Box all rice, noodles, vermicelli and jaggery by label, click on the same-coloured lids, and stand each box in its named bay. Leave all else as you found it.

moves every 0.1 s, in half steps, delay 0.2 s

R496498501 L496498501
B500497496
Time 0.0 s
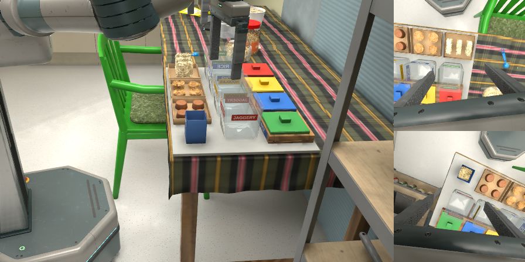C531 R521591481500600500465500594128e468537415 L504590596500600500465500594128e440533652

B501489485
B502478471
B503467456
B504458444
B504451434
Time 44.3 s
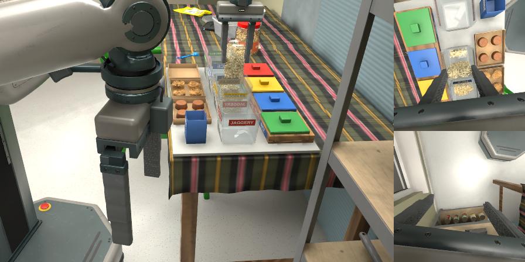C531 R482591350500600500518500598128e403537320 L533603523500600500400500491061e483531592

L499614503
L496602501
L496580501
L496558501
L498534501
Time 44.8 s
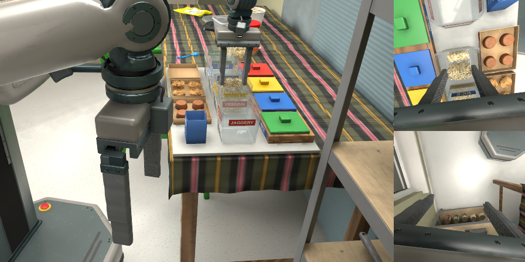C531 R482591350500600500518500598128e403537320 L533623524500600501400500491061e485540592

hold
hold
hold
hold
L499498503500500500507
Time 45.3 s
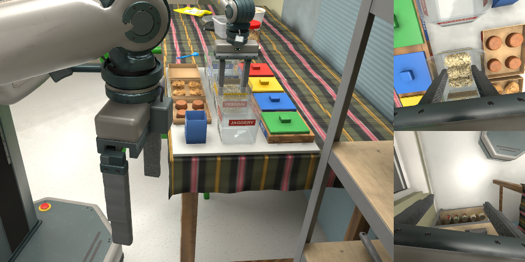C531 R482591350500600500518500598128e403537320 L533631524500600500400500491061e486544592

hold
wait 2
L498494501
L496462501
L495426504500502500500e492460501
L491388510500510500500
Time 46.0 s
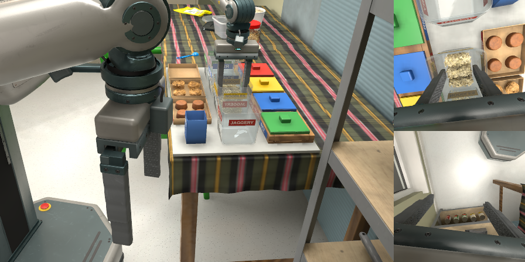C531 R482591350500600500518500598128e403537320 L533631524500600501400500491068e486544592

L483368517500518500500
L471376527500530500500
L464398536500540500500
L458434542501548502500
L456464545501552502500
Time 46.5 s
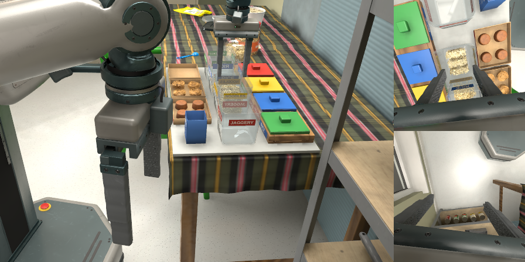C531 R482591350500600500518500598128e403537320 L531612526500600500400500498068e482535595

L454490546501554502500
L453508548501554502500e466512548
L453516548500554500500
L453522546500554500500
L453524546500552500500
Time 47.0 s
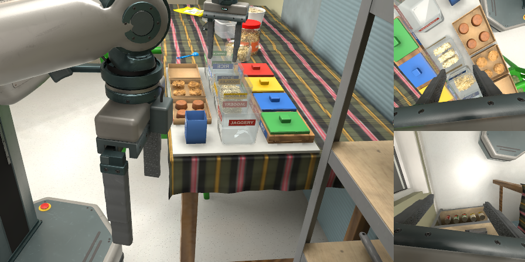C531 R482591350500600500518500598128e403537320 L523605534500600501405500532068e476534604

L453526546501552502500
L454526546501552502500
L454528546501554502500
L454530546500554500500
L453530546500554500500
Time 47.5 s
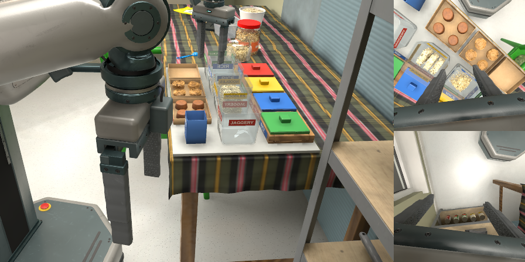C531 R482591350500600500518500598128e403537320 L515610543500600501422500563068e468538614

L453534546500552500500e457524540
L454536546500552500500e456522539
L454542546501552502500
L453548546501554502500
L453558546500554500500
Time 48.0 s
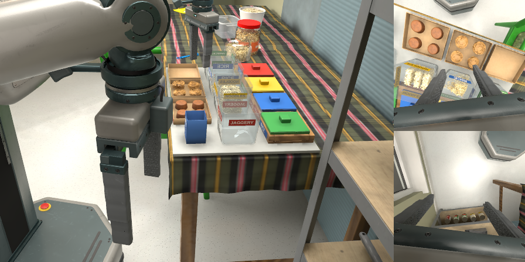C531 R482591350500600500518500598128e403537320 L507615551501600500446500584068e459543623

L454568546500552500500
L462576537500542500500
L470578530500532500500
L483558517500520500500
L491534510
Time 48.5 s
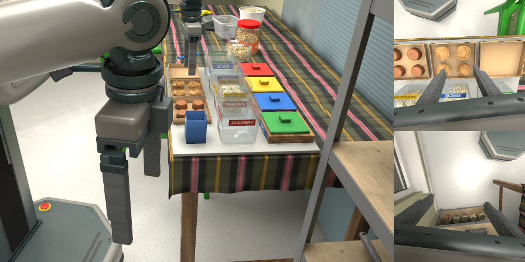C531 R482591350500600500518500598128e403537320 L498628560500600500482500598068e450550630

hold
hold
hold
hold
L498498501500500500483
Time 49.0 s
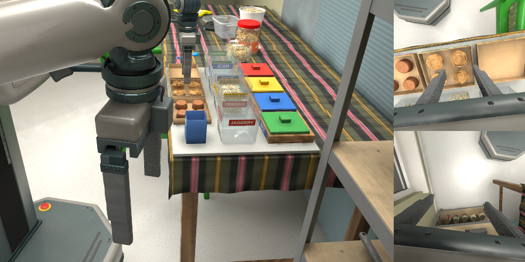C531 R482591350500600500518500598128e403537320 L496635562500600500491500600068e448553632

hold
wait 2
L499508498
L501526496
L505540496
L514544497e523504486
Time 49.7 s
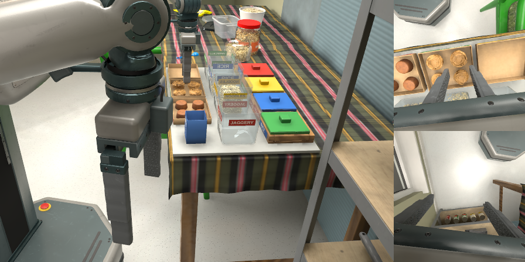C531 R482591350500600500518500598128e403537320 L496635562500600500491500600051e448553631

L526536502
L539524508
L539512508
L527504505
hold
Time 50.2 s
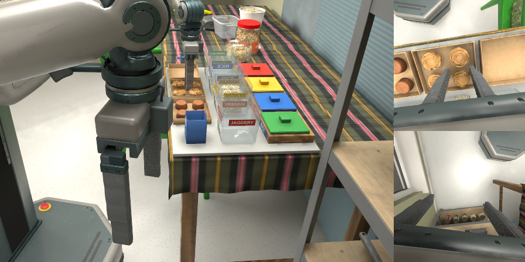C531 R482591350500600500518500598128e403537320 L498642562500600500491500600051e452554629

hold
hold
hold
L498500501500500500497
hold
L498498501500500500497
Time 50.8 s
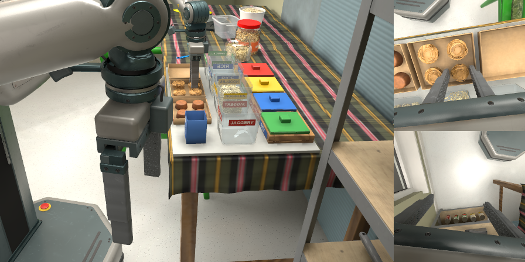C531 R482591350500600500518500598128e403537320 L503643563500600500491500600051e453554628

hold
L498498501500500500497
hold
hold
L498498501500500500497
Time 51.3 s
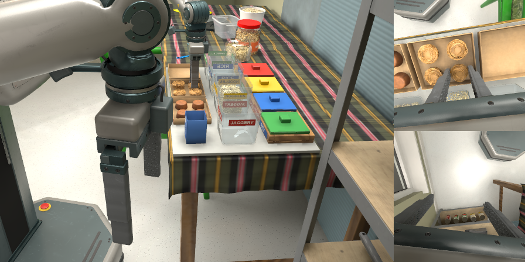C531 R482591350500600500518500598128e403537320 L503643563500600500491500600044e453554628

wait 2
L500478500
L501442502
L503402503
L507370508
L517356519e487456505
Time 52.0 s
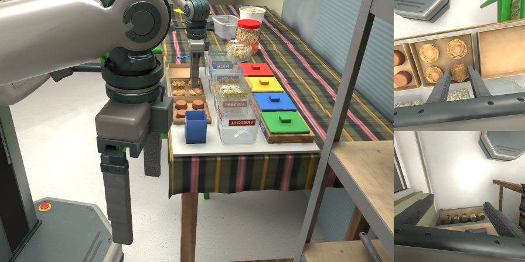C531 R482591350500600500518500598128e403537320 L503639563500600500491500600042e453554629

L535356532
L556380552
L579420574
L597462591
L608496602
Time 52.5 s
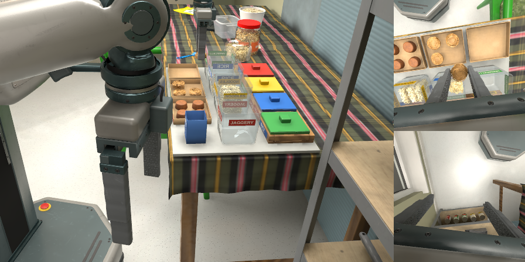C531 R482591350500600500518500598128e403537320 L509614568500600500491500600042e450547630

L604514599e529500481
L593520590e533498478
L571518569
L543512544
hold
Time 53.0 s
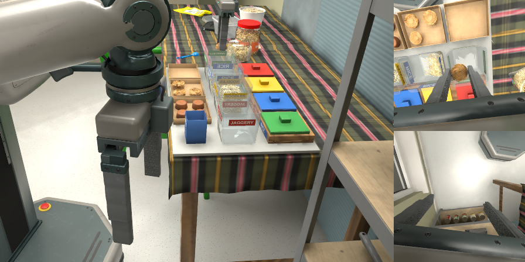C531 R482591350500600500518500598128e403537320 L529613586499600499491501600042e454546627

hold
hold
hold
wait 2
L497498499
hold
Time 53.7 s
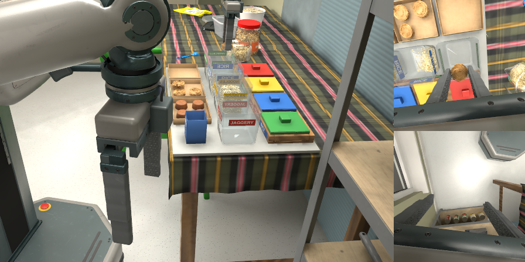C531 R482591350500600500518500598128e403537320 L533614590500600500491500600042e455546626

L499498496
L499498498
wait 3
L496530499
L496564499
L496600501
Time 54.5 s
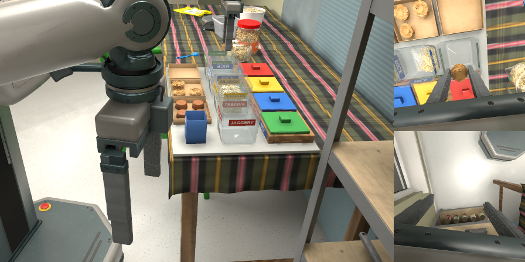C531 R482591350500600500518500598128e403537320 L533615590500600500491500600042e456546626

L498616501
L498614501
L498602501
L498578501e509520495
L497556499
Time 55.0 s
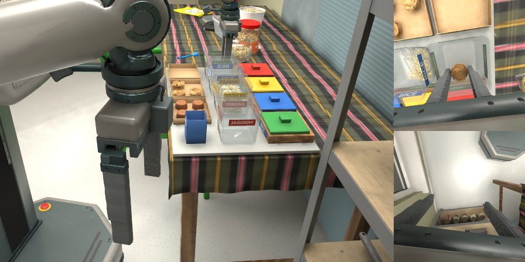C531 R482591350500600500518500598128e403537320 L533632590499600500491500600042e457552626

L497532499
hold
L498506501
hold
hold
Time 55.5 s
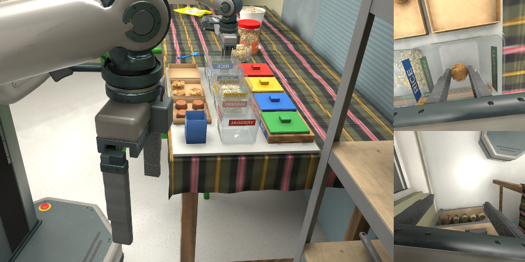C531 R482591350500600500518500598128e403537320 L533643590500600500491500600042e458555625

hold
L498496501500500500509
hold
hold
hold
L498492501
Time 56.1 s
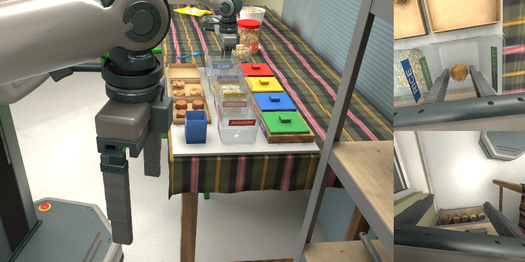C531 R482591350500600500518500598128e403537320 L533643590500600500491500600051e458555625

L498462501
L497426499
L499388498
L497366497
L490354489e492456501
L479356478e495452498
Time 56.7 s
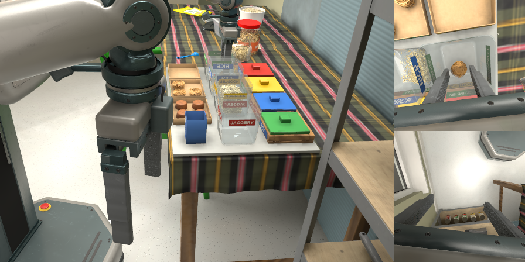C531 R482591350500600500518500598128e403537320 L533635590500600500491500600051e457552626

L459378455e490460501
L440408430e492468501
L422454409e492484503
L411496398e496494501
L407530392e502502499
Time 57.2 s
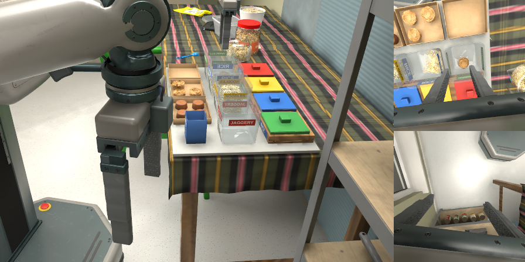C531 R482591350500600500518500598128e403537320 L528610584500600500491500600051e454545627

L407548392
L408562394
L409570396
L415584403
L423592413
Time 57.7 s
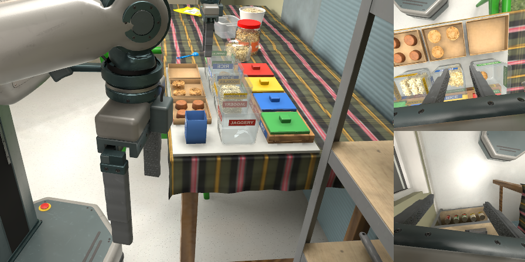C531 R482591350500600500518500598128e403537320 L512613564501600501491499600051e454545627

L441596434e533524480
L459590455e529524481
L477564476
hold
hold
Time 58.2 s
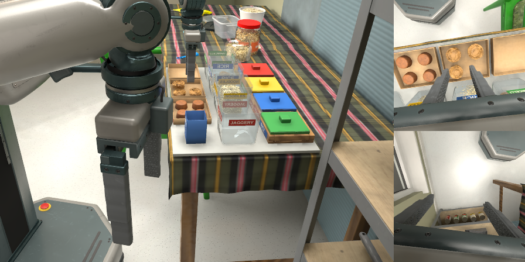C531 R482591350500600500518500598128e403537320 L498631549500600501491499600051e460549623

hold
L498500501
hold
hold
hold
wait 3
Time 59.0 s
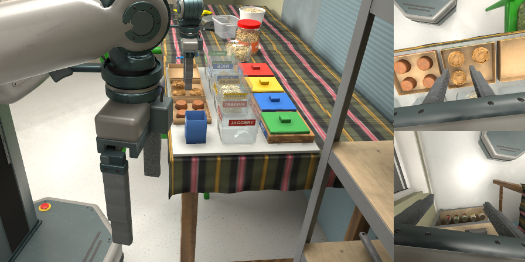C531 R482591350500600500518500598128e403537320 L497635548500600500491500600051e461550622

L501516502
L503534503
L510544503
L520542502
L532530501
L542518500499500498500
L534508501
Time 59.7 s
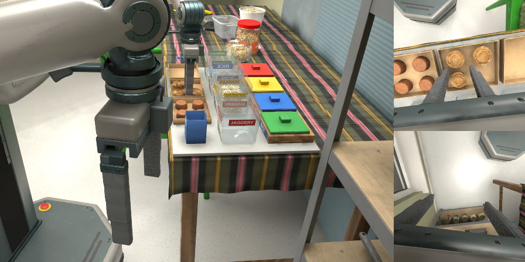C531 R482591350500600500518500598128e403537320 L499641548500600500491500600051e462553622

L522502501
hold
hold
hold
hold
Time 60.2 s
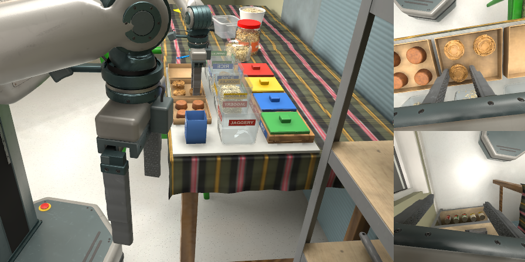C531 R482591350500600500518500598128e403537320 L504643548500600500491500600051e465554620

L498498501500500500497
hold
L498498501500500500497
hold
L498498501500500500497
hold
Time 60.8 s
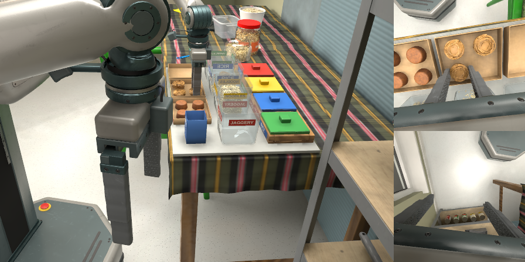C531 R482591350500600500518500598128e403537320 L505643548500600500491500600046e465553620

L498482501
L499450503e493476505
L502414506500500500497e489466506
L502386512e479456514
L507376527e472458518
L514376546e466462523
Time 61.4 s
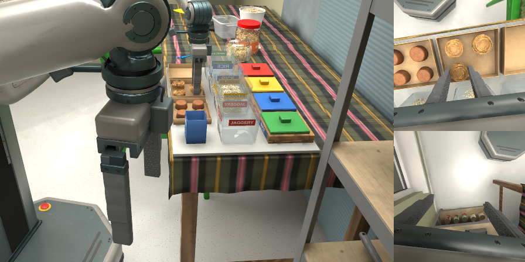C531 R482591350500600500518500598128e403537320 L505640548500600500491500600044e464551620

L524392570e461474526
L532414593e456486530
L539442611500500500500e451498534
L543468623e451506534
L545488628
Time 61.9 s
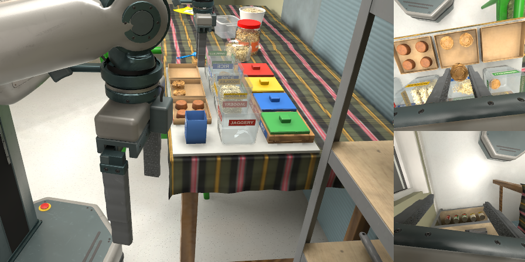C531 R482591350500600500518500598128e403537320 L508616557500600500491500600043e456545625

L545504630
L543510625
L538510610
L528508581
L517504549
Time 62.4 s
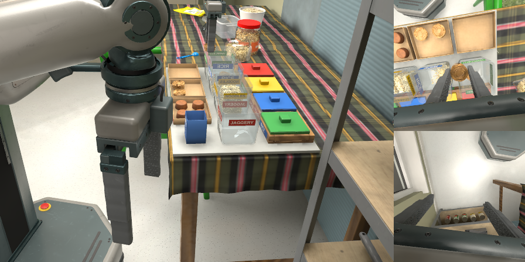C531 R482591350500600500518500598128e403537320 L517613581500600499491501600043e448547631

hold
hold
hold
hold
hold
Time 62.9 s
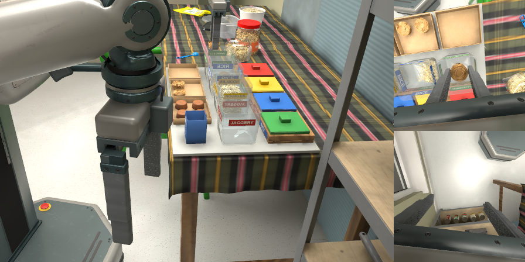C531 R482591350500600500518500598128e403537320 L521614592500600500491500600043e446549632

hold
L497498499
hold
L497498497
hold
L497498499
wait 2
L498530501
L497564499
L497600499
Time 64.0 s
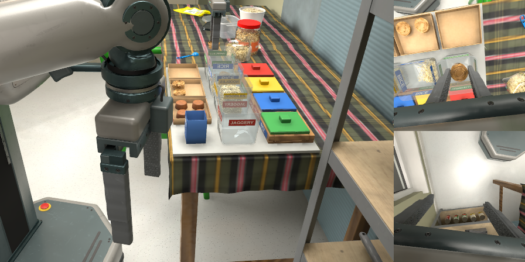C531 R482591350500600500518500598128e403537320 L521614592500600500491500600043e446549632

L498616501e511524496
L498614501e516522492
L498602501500500500500
L497580499
L497558499
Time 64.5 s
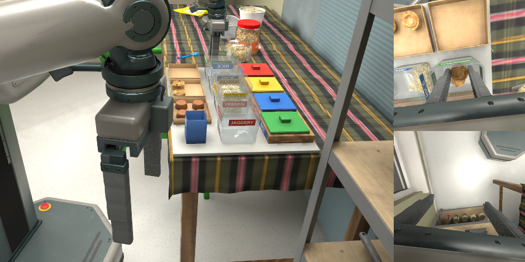C531 R482591350500600500518500598128e403537320 L521633591500600500491500600043e447552632

L497534499
hold
hold
hold
hold
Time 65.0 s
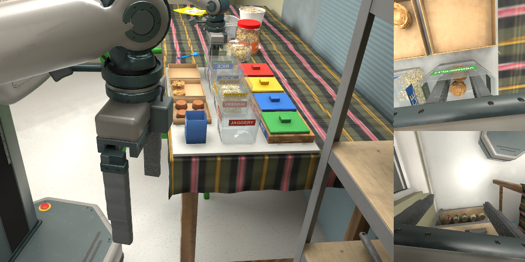C531 R482591350500600500518500598128e403537320 L521643591500600500490500600043e449555631

L498498501500500500508
hold
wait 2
L498492501
L498460501
L499422498
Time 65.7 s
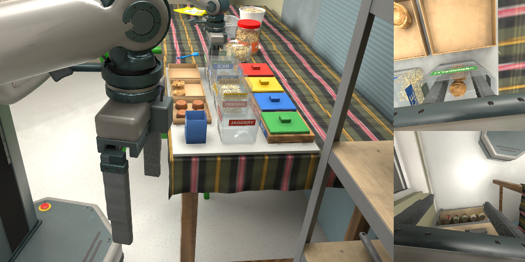C531 R482591350500600500518500598128e403537320 L521643591500600500491500600051e449555631

L499382498
L497360497
L484354484e494460500
L470364468
L447412438
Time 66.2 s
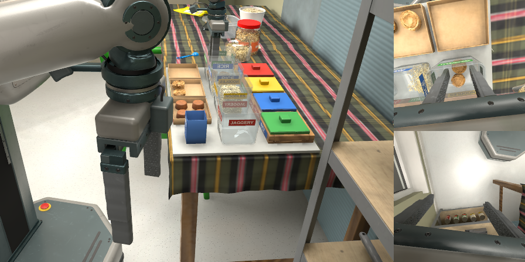C531 R482591350500600500518500598128e403537320 L521632591500600500491500600051e447552632

L425466414
L412520399
L409554396
L412578399
L418592406e522516490
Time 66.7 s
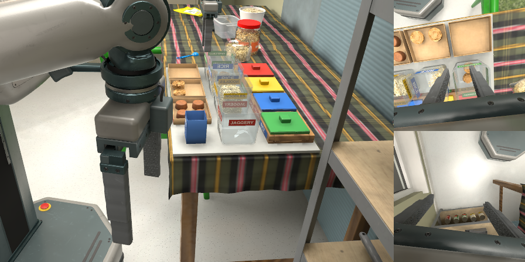C531 R482591350500600500518500598128e403537320 L512614580500600501491500600051e445548633

L434598426e525514487
L452592447
L472566469
hold
L494514494
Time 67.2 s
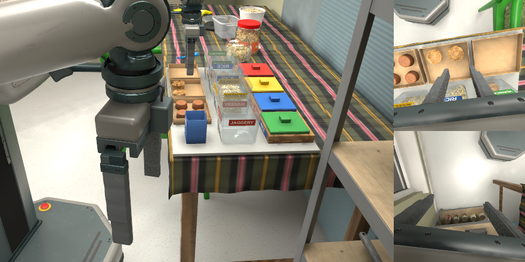C531 R482591350500600500518500598128e403537320 L498629564500600501490499600051e448551631

hold
hold
hold
L501516502
L499534503499500498500
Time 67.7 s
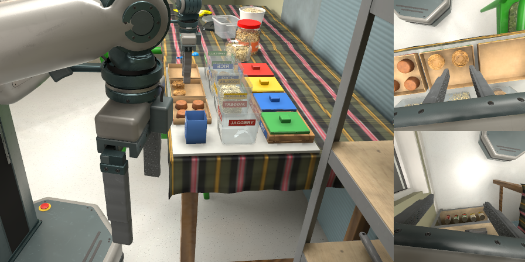C531 R482591350500600500518500598128e403537320 L496635561500600500491500600051e449552631

L491544503
L477542502
L462528501
L456516501
L462508501
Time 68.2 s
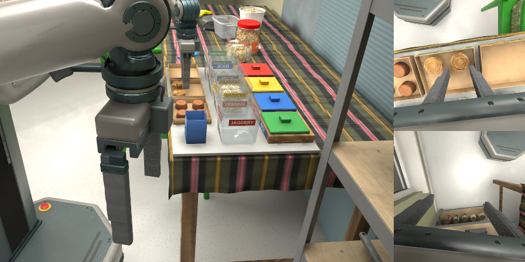C531 R482591350500600500518500598128e403537320 L495641562500600500491500600051e449554631

L477502500
hold
hold
hold
hold
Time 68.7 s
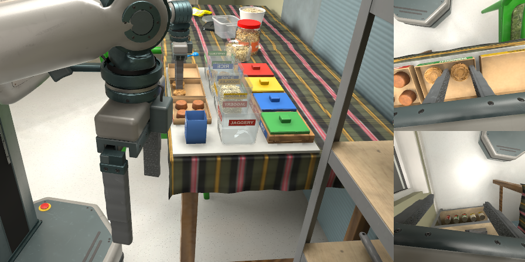C531 R482591350500600500518500598128e403537320 L489643562500600500490500600051e446556633

L498498501500500500497
hold
L498498501500500500497
hold
L498498501500500500497
hold
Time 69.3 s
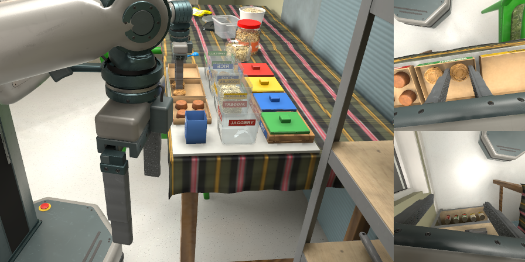C531 R482591350500600500518500598128e403537320 L489643562500600500490500600045e446556633

L501482502
L503450503
L511414507500500500497
L522388514e491468503
L539380527e494462500
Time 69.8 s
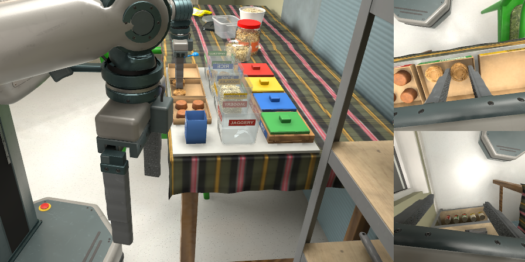C531 R482591350500600500518500598128e403537320 L490640562500600500490500600043e446555633

L558386539
L577402551
L592422563
L605442569
L611464576
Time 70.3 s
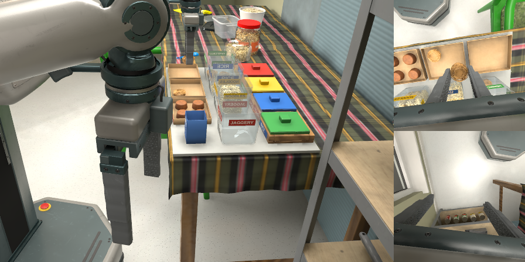C531 R482591350500600500518500598128e403537320 L500619568500600500490500600043e444550633

L616480578
L617496580
L610504574
L597508566e546490469
L572508549
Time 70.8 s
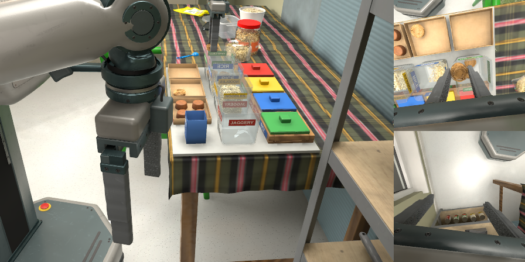C531 R482591350500600500518500598128e403537320 L519613581499600499491501600043e449547630

L542504530
L518502515
hold
hold
hold
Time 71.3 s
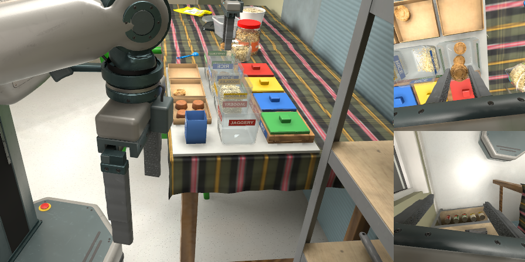C531 R482591350500600500518500598128e403537320 L533614590500600500491500600043e455546626

L499538498
L497576499
L497610499
L498618501501500497500
L497602499
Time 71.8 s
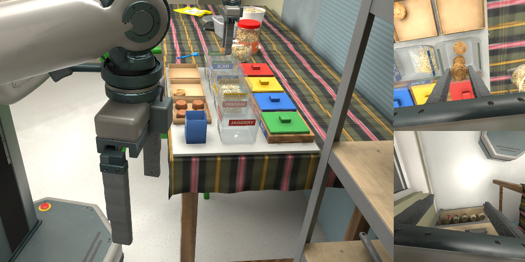C531 R482591350500600500518500598128e403537320 L533621590500600500490500600043e456547626

L496576499
L496544499500500500500
hold
hold
hold
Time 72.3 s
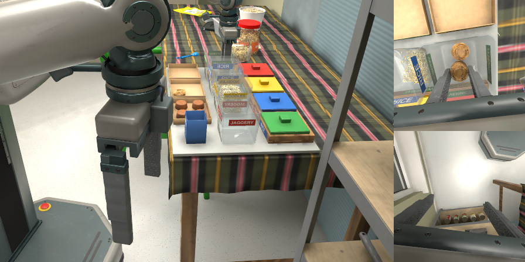C531 R482591350500600500518500598128e403537320 L533637590500600500490500600043e457553626

hold
L498498501500500500508
hold
L498492501
L499460498e501482497
